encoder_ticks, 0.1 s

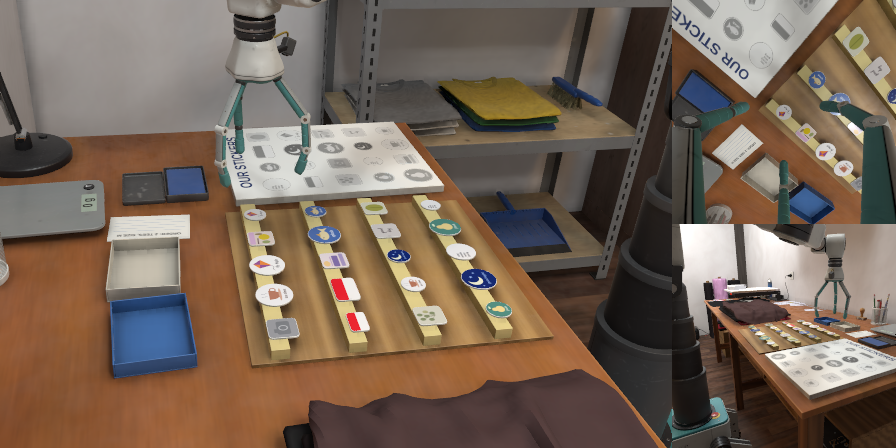R joints 66 40 -75 90 71 -89 -53, 626 -231 115, 0 0 -100, -19 98 0, 122, tips 0 -66 200, 59 34 200, -59 34 200. Torso joints 413. Base. Camera 820 834 636, -26 -83 -50, -96 27 6
2797,2501,1197,3070,2857,1037,1440,122,0,-66,200,59,34,200,-59,34,200,413,0,0,2048

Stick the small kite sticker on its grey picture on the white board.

2784,2498,1191,3065,2840,1056,1435,103,0,-55,200,49,29,200,-49,29,200,413,0,0,2048
